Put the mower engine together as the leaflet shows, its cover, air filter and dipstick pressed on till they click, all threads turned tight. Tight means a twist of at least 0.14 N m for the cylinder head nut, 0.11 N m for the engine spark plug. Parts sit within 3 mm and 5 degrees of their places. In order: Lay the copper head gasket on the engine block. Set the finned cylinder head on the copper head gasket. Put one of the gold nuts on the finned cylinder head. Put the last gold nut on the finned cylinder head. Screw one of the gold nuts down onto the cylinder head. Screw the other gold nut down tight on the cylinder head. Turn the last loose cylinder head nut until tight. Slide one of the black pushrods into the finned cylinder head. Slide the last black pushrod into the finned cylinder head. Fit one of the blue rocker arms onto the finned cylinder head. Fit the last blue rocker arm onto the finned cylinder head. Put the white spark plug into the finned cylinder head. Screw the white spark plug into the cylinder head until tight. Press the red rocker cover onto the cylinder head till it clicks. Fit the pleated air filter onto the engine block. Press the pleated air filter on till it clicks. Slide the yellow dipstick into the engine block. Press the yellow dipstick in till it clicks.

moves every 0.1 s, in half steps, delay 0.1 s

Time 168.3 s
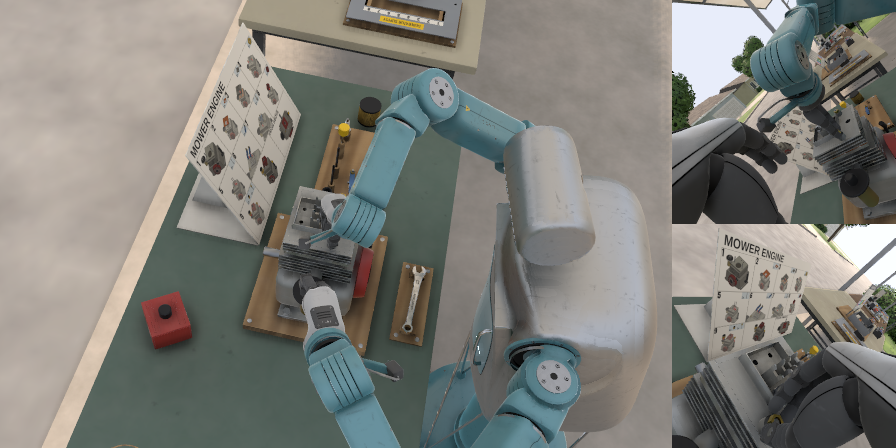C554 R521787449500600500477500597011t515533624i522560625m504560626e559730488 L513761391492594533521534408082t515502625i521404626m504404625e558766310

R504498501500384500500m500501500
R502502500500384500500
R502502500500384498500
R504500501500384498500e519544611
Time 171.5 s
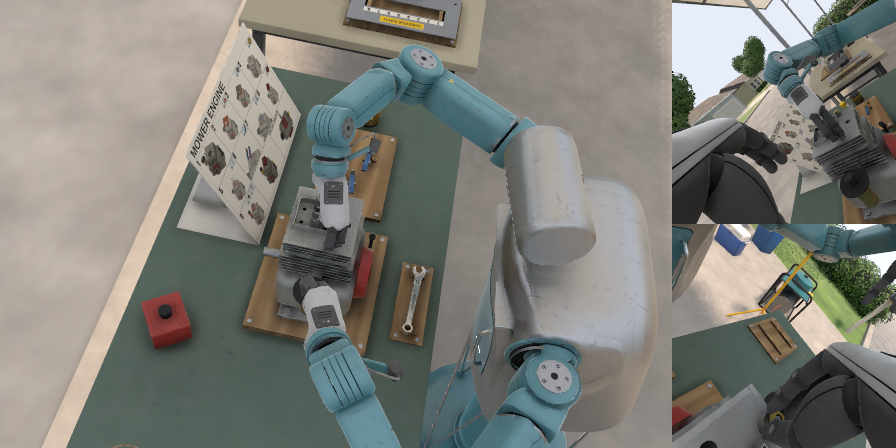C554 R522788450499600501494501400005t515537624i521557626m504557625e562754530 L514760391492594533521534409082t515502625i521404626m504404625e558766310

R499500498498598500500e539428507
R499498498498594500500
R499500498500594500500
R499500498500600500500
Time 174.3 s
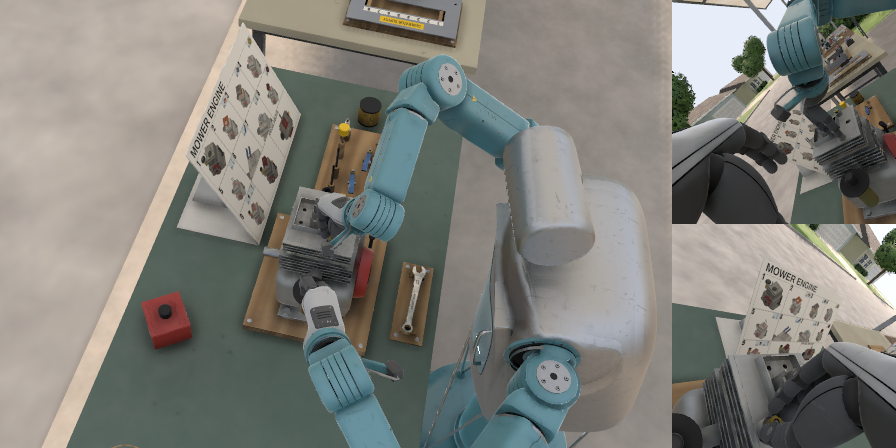C554 R521787449500600500448500586012t516533625i521559626m504562626e562726493 L514760391492594533521534409082t515502625i521404626m504404625e558766310

R501502502500384498500t499500500
R502502500500384498500
R504500501500384500500
R501500502500388500500e518558597
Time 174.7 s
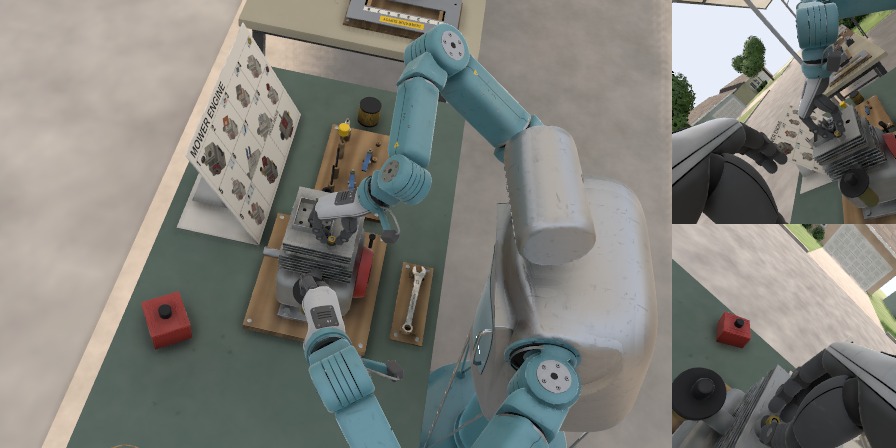C554 R522787449500600500401500515013t515533625i521560626m504562626e566730516 L514761391492594533521534409082t515502625i521404626m504404625e558766310

R501500504500392498500
R500500502500398498500
R500502502499404498500e497558532
R500502502500406500500e487548511
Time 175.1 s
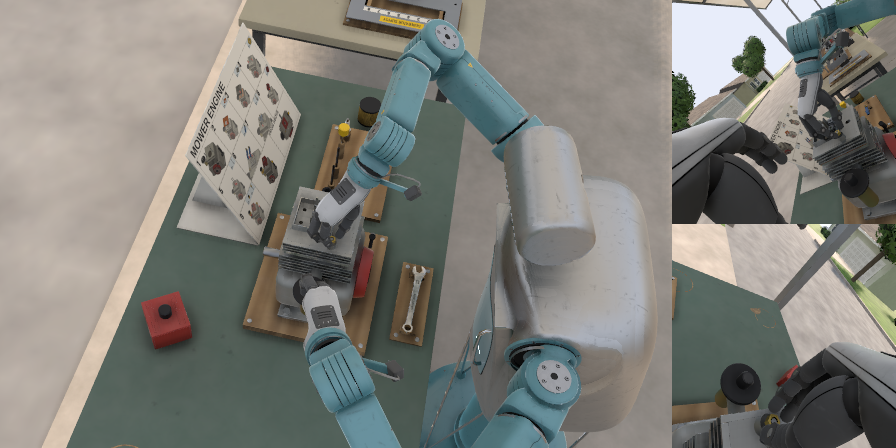C554 R522787449500600501421500438013t515533625i521560626m504562626e568743532 L514761391492594533521534409082t515502625i521404626m504404625e558766310

R500500502500402500500
R498502501500398500500
R498504501500392500500e452542450
R498506500502384500500
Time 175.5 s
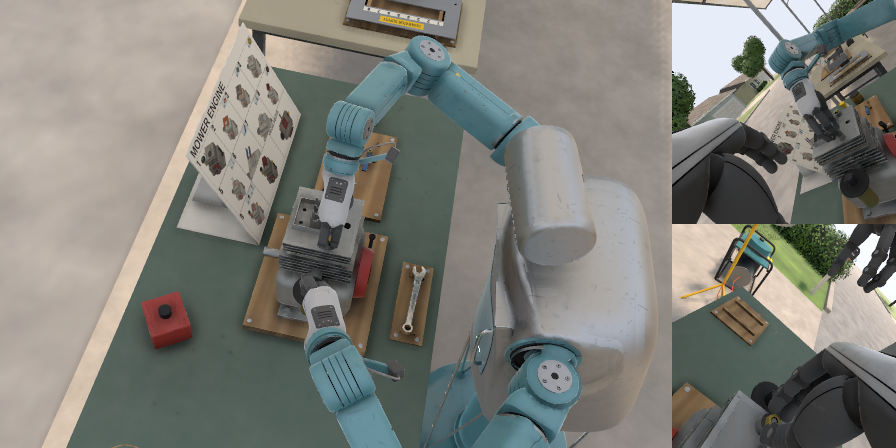C554 R522787450500600500482500402013t515533625i521560626m504562626e563755531 L514761391492594533521534408082t515502625i521404626m504404625e558766310

R500506500502382500500
R500506500500386500500e456508399
R500504500500404500500
R500504500502428500500e482486428
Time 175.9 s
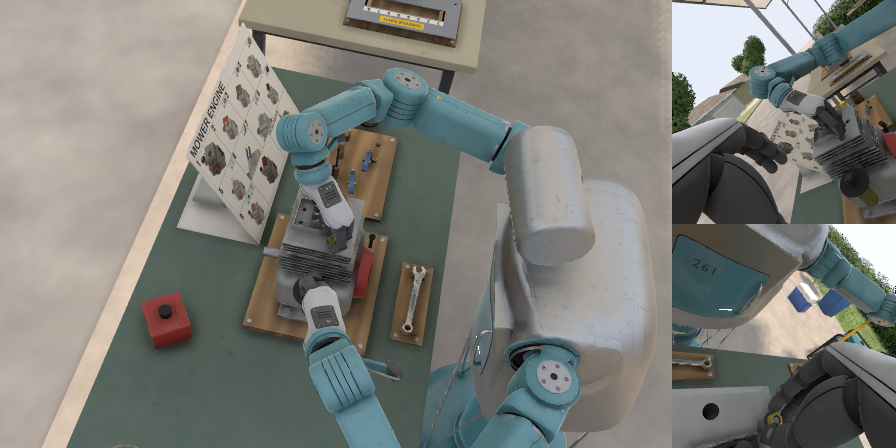C554 R522788450500600499562499422013t515533625i521561626m504562626e552760513 L513761391492594533521534408082t515502625i521404626m504404625e558766310

R498504501504460501500
hold
R500500500501498502500
hold
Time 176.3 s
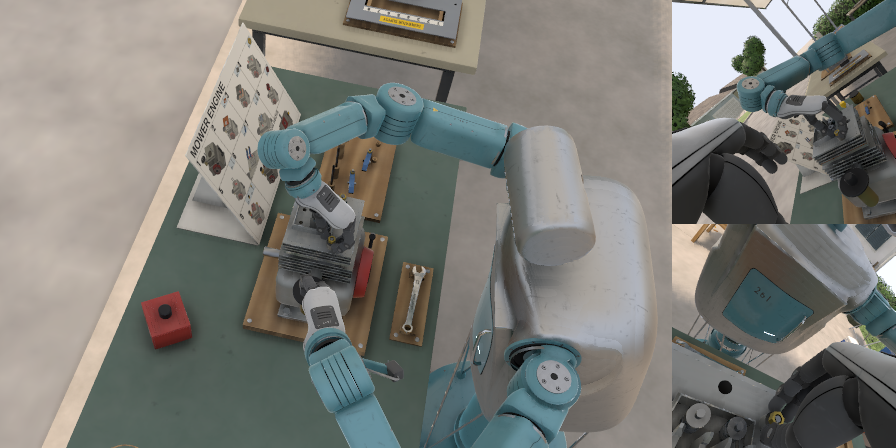C554 R522788450500600500585500447013t515533625i521561626m504562626e550758503 L513761391492594533521534408082t515502625i521404626m504404625e558766310

hold
R500500500500506500500t500504500i500496500m500496500
R500500500500514500500t500507500i500493500m500494500
R502500500500534500500i500493499m500494499
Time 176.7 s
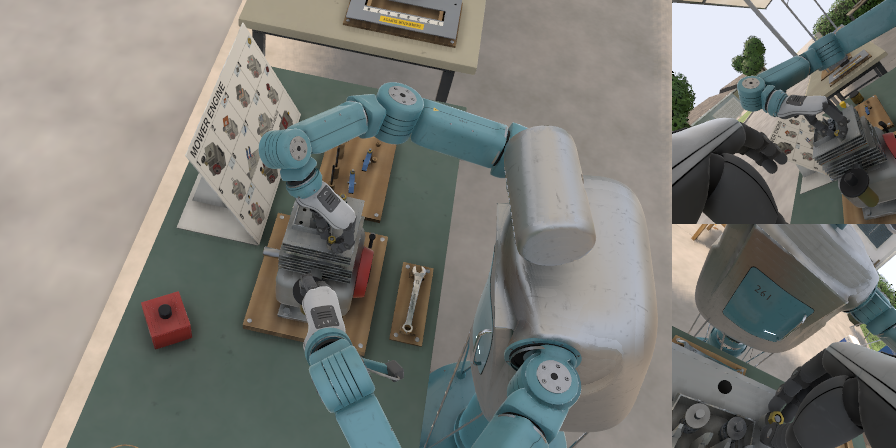C554 R522788450500600500584500446012t515534625i521560626m504561626e550758504 L513761391492594533521534408082t515502625i521404626m504404625e558766310

R502500500500558500500t500503499i500496499m500498499
R500502502500586500500t501508497i499496498m500498498e529496585
R500500500500606500500t502512496i499494498m500496498
R500500500500614500500t502513496i499492497m500495498e554480595
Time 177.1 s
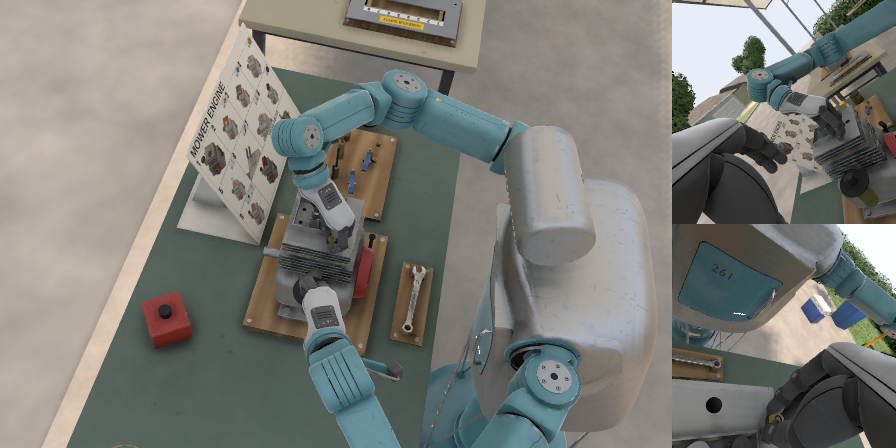C554 R522788450500600501555501417007t514535625i522557626m504558626e553758516 L513761391492594533521534408082t515502625i521404626m504404625e558767310

R500500498498616501500
R499500498498610501500e553446554
R498500500498602501500e549428528
R498500500498596500500
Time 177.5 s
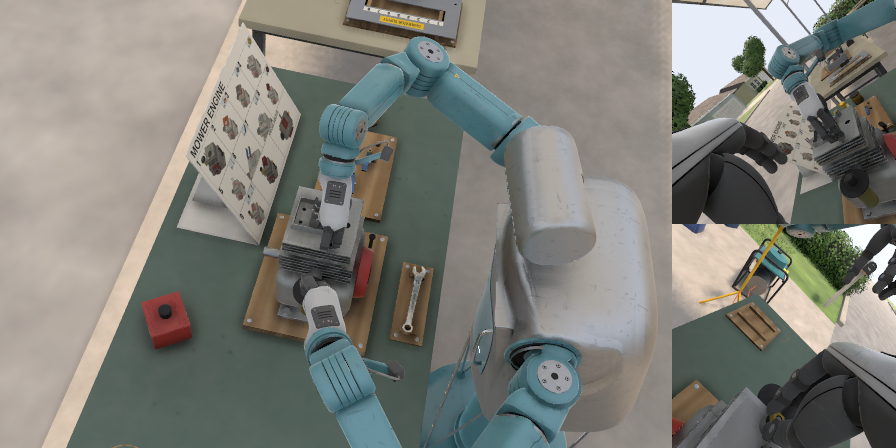C554 R522788450500600501475501403005t515536625i521556626m504558626e564751532 L514760391492594533521534408082t515502625i521404626m504404625e558766310

R499500498498594500500
R499500498500596500500e520424466
R499500498500600500500
R498500500500606500500
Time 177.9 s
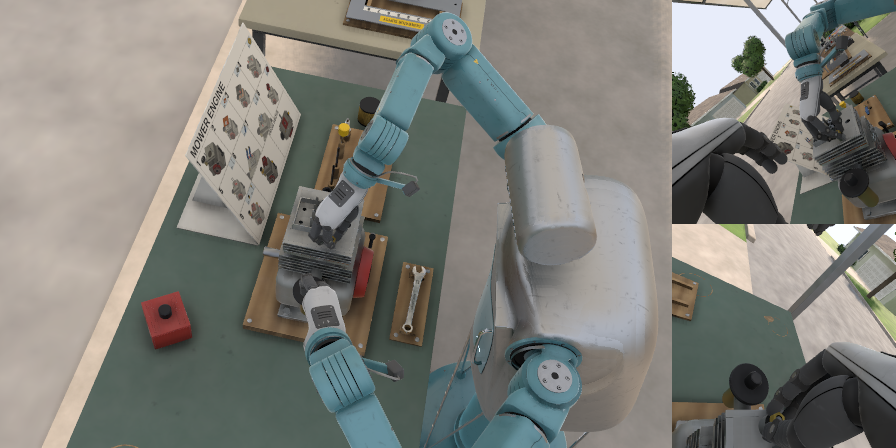C554 R522788449500600501418500443005t514537625i522556626m504557626e571735530 L514761391492594533521534408082t515502625i521404626m504404625e558766310

R496500499498612500500e493440406
R496500499500616502500
R496500501500616502500
R498500501500616502500
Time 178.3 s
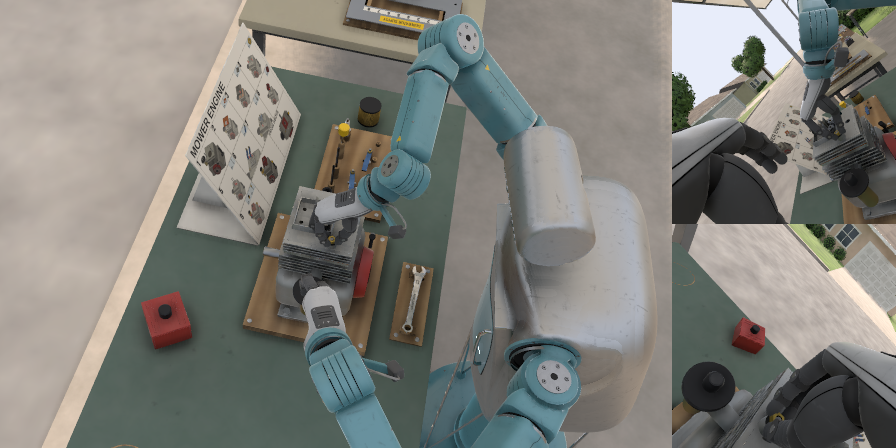C554 R522788449500600500402500522005t514536625i521556626m504558626e570722511 L514761391492594533521534408082t515502625i521404626m504404625e558767310

R498500501500618500500
R498500501500618500500e465530414
R500500502500616500500e443568443
R500500502500614500500e449572455
